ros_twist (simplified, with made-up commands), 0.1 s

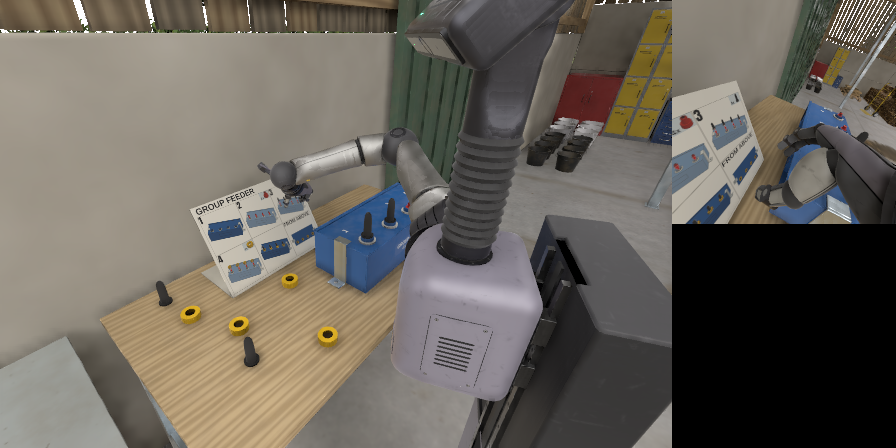R 509 -441 267, 44 -26 -86, -44 -90 4, 51, tips 12 7 104, 20 71 105, 5 71 105, -8 33 55. Base. Camera 99 384 713, 27 -82 -50, -95 -31 0

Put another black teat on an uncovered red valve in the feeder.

twist: {linear: {x: 0.000, y: 0.000, z: 0.000}, angular: {x: 0.00, y: 0.00, z: 0.00}}
gripper: {position: 0.051}
thumb: {thumb_x: 0.000, thumb_y: 0.000, thumb_z: 0.000}
index: {index_x: 0.000, index_y: 0.000, index_z: 0.000}
middle: {middle_x: 0.000, middle_y: 0.000, middle_z: 0.000}
ring: {ring_x: 0.000, ring_y: 0.000, ring_z: 0.000}
cmd_vel: {linear: {x: 0.090, y: 0.014}, angular: {z: 0.61}}
